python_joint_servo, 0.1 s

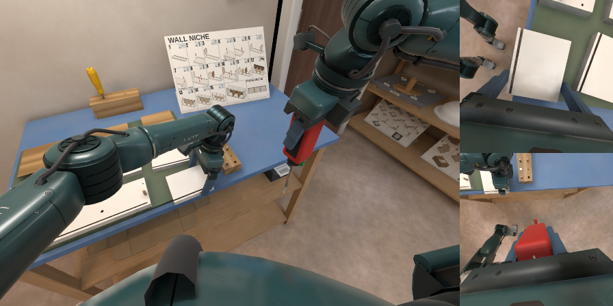R joints 103 60 -83 130 -82 92 -134, 365 -199 1082, 19 7 -98, 42 -91 2, 42. L joints 74 -11 -99 42 -104 95 160, 502 4 826, -9 37 -93, 97 25 0, 104. Torso joints 412. Base. Head -11 47. Camera 108 -16 1340, 67 -13 -73, -19 -98 0
right.servo_j([1.803, 1.052, -1.445, 2.278, -1.429, 1.610, -2.340])
right.gripper.move(0.042)
left.servo_j([1.293, -0.186, -1.728, 0.732, -1.817, 1.665, 2.793])
left.gripper.move(0.104)
torso.move(0.412)
base.move(0.000, 0.000, 0.000)
head.move(-0.196, 0.813)

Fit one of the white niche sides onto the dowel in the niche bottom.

right.servo_j([1.805, 1.051, -1.444, 2.277, -1.426, 1.612, -2.339])
right.gripper.move(0.032)
left.servo_j([1.293, -0.180, -1.728, 0.747, -1.819, 1.663, 2.802])
left.gripper.move(0.068)
head.move(-0.193, 0.813)
